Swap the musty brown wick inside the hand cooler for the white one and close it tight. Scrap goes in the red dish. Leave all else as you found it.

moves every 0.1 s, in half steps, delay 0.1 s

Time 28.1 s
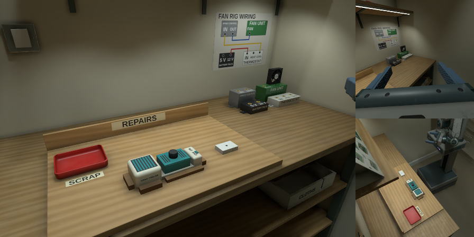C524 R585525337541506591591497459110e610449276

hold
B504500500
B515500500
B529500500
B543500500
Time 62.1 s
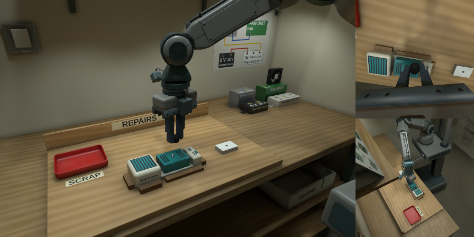C524 R498577385500600500586500551023e577479387

R509516552498620500500
R509518552500620500500
R507522550500620500500
R507526548498620500500
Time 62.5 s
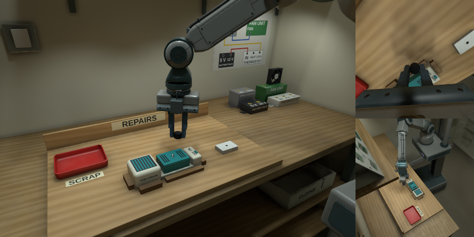C524 R500581396500600500594500465023e575478384

R507532546498618500500
R507534540500616500500
R506536528500602500500
R503532516500582500500
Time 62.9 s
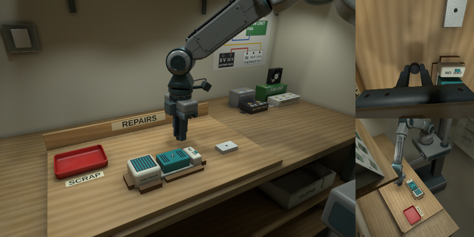C524 R501588404500600500538500407023e571480382

R503530508500548500500
R500526502
R500518500
hold
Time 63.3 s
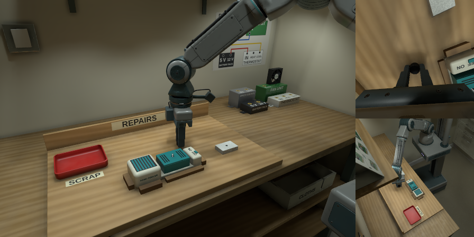C524 R501593406500600500517500402023e569483382

R502502500500500500500
hold
R502502500498500500540
R500502500498500500540
R500502500500500500540
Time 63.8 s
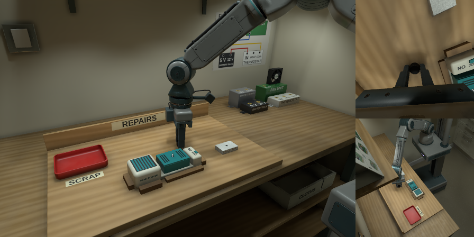C524 R501593406500600499517499401056e569483382

R500498500500500500518
hold
hold
R500498500
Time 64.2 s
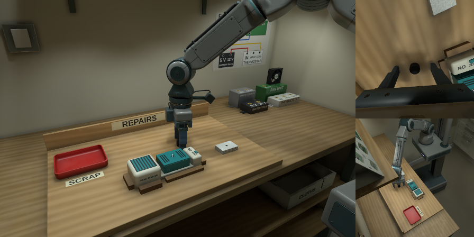C524 R501593406500600499517499401074e569483382

R500482500
R502464500500506500500
R502458496500532500500
R499464490500564500500
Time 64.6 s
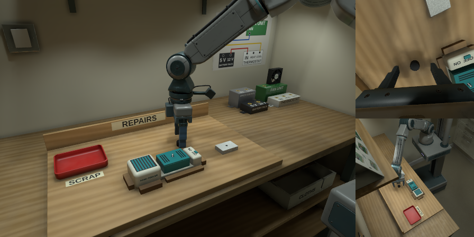C524 R501587405500600499508499400074e570480380

R497466478500588500500
R498468470498602500500
R498470464498606500500
R497474460496608500500
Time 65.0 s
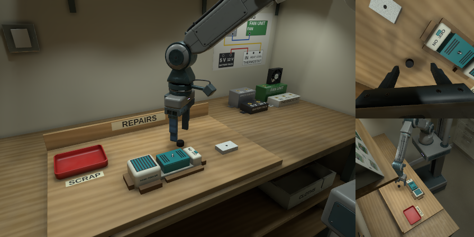C524 R501580400499600499441499419074e569474371

R493480456490606507500
R491482454483604515500
R491486454471600524500
R489488453464596530500
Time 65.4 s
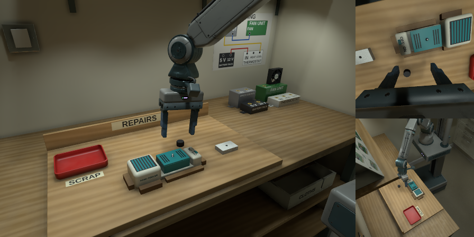C524 R499577391490599494404489474074e570470365

R487490455454592531500
R485490455446588530500
R487492455441586524500
R489498455437584514500
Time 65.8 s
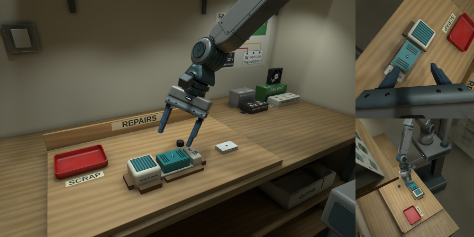C524 R496575380456587476420474554074e581463371

R492506462440576504500
R494518474450562495500
R497530484470536496500
R497540492490512499500
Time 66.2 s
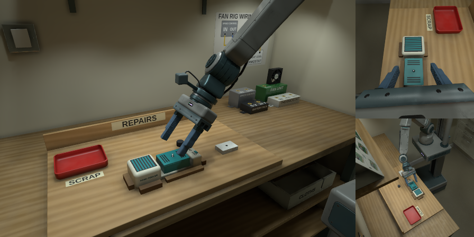C524 R495578374444578470453500588074e584466378

R500544500
R500540500
R500524502500500500500
hold
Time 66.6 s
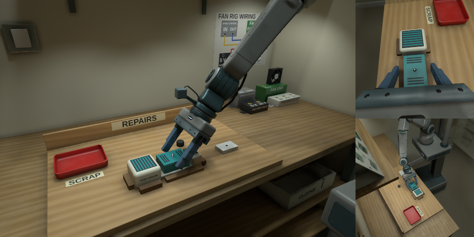C524 R494586374444578470453500588074e582472384

hold
hold
R500500498
R500502498
hold
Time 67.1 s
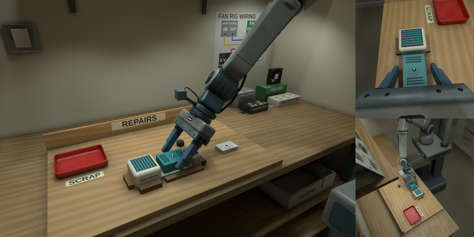C524 R494586374444578470453500588074e582472384

hold
hold
R500498500500500500475
hold
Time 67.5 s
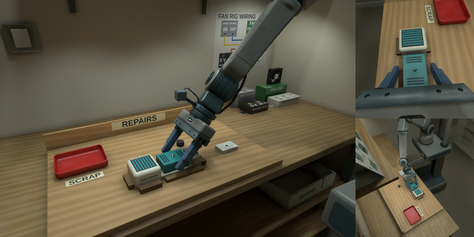C524 R494587374444578470453500588074e582472384

R500500500
hold
R502498500
R502482500500500500495
R500462500
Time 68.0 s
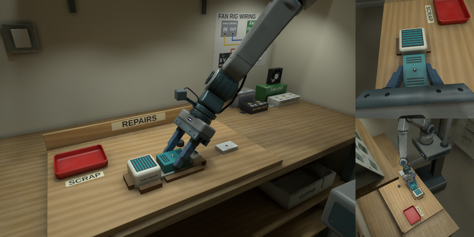C524 R494585374444578470453500588052e582471383

R500448500
R496444500
R479448509
R459460523
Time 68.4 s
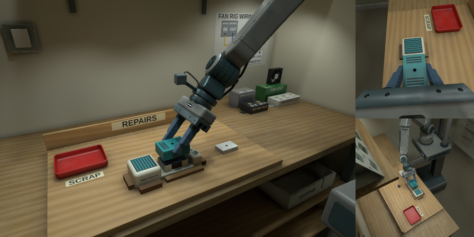C524 R493574375444578470453500588052e583464375

R438482532
R424502539
R419520543
R421530543
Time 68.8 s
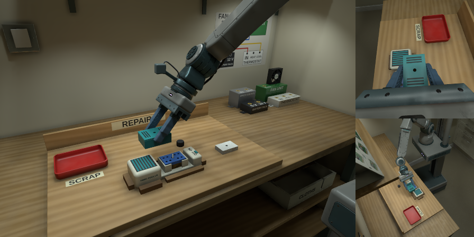C524 R480573381445578470453501588052e577469374

R428542539
R436550532
R455554523
R475550514
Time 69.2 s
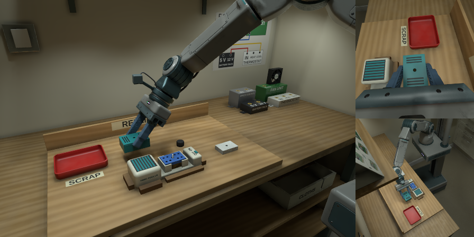C524 R465584389445578470453501588052e563487378

R490540507
R498528502
R500516500
hold
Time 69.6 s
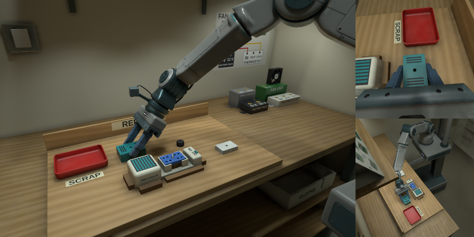C524 R463590390444578470453500588052e561492379

hold
R502502500500500500512
hold
R500500500
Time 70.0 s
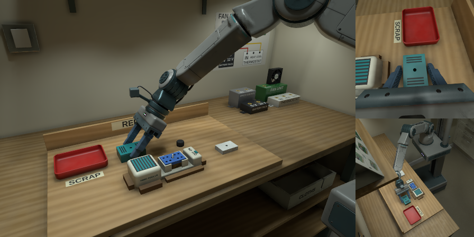C524 R463590390445578470453500588064e561492380

hold
R500486500
R500462500
R512442493
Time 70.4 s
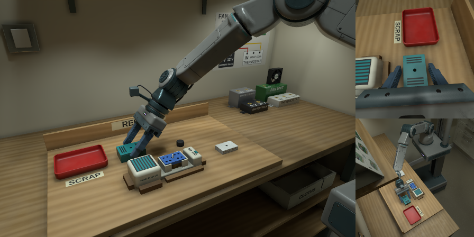C524 R463587390444578470453500588064e562490379

R531436484
R556444472
R576458461
R587472454
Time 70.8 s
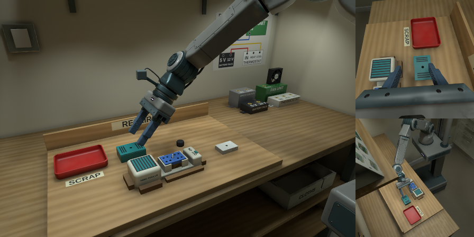C524 R471576386444578470453500588064e567480376

R593486452
R587504456
R574522463
R548534475
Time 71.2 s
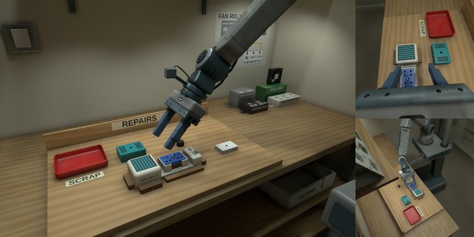C524 R492575375444577471454500589064e583466377

R523538488
R506538498
R498534500
R500526500
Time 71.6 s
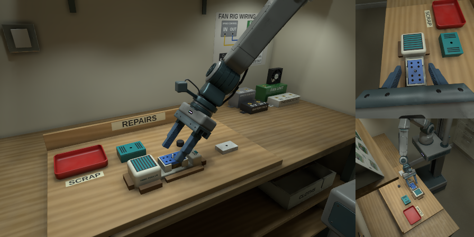C524 R494583374444578470453500588064e582470382

hold
hold
hold
R500500500500500500471
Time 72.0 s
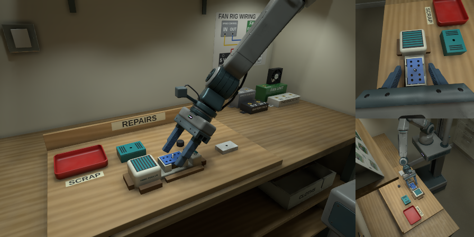C524 R495585374444578470453500588064e582471383

hold
hold
hold
R500492502
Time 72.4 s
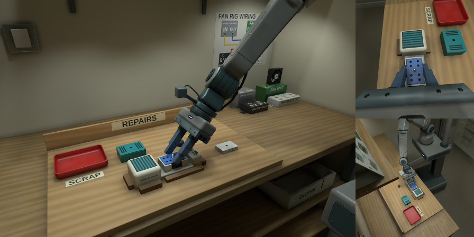C524 R495585374444578470453500588037e582471383

R500482502500500500496
R500470500
R500462498
R495464512
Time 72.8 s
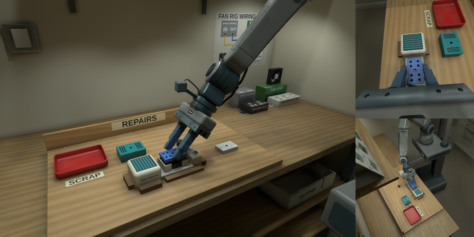C524 R494580374444578470453500588037e583468381

R482474537
R472492560
R465512572
R465530576
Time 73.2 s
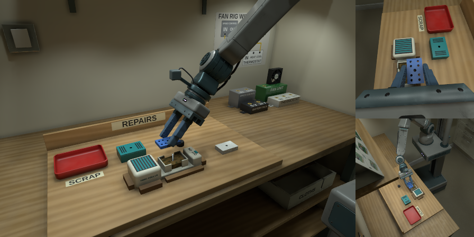C524 R489577385445578470453501588037e580470379

R465544574
R472548560
R482548539
R491542519
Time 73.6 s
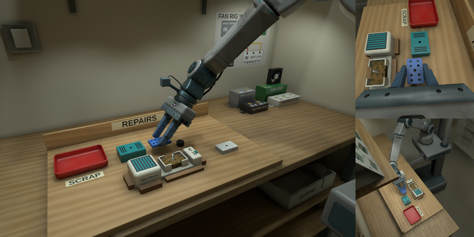C524 R483587397445578470453501588037e574481386

R497534508
R500522502
hold
R502502498
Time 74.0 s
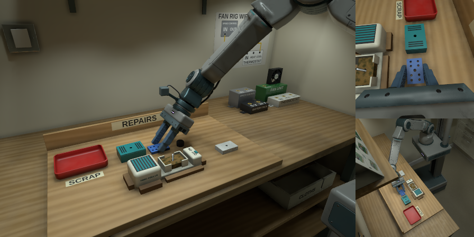C524 R483592398444578470453500588037e573485388

hold
hold
R500500500500498500522
hold
hold
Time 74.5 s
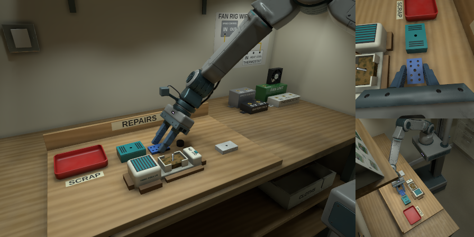C524 R483592398445578470453500588059e573485388

hold
R500492500
R500478500
R504462494
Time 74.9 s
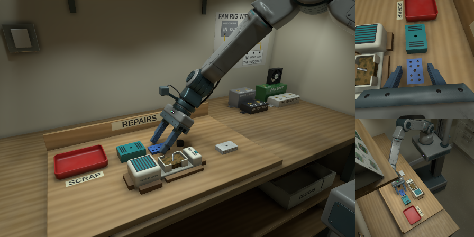C524 R483590398445578470453500588059e573484388

R509448481
R518442465
R526444444
R534456430
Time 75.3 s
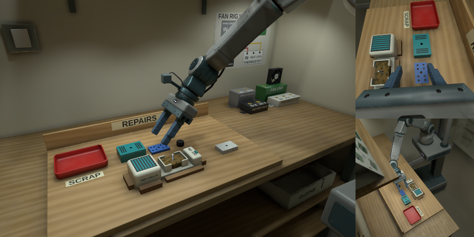C524 R486579391444577470453500588059e578473382

R537470423
R535490428500500500500
R530510440
R519526459
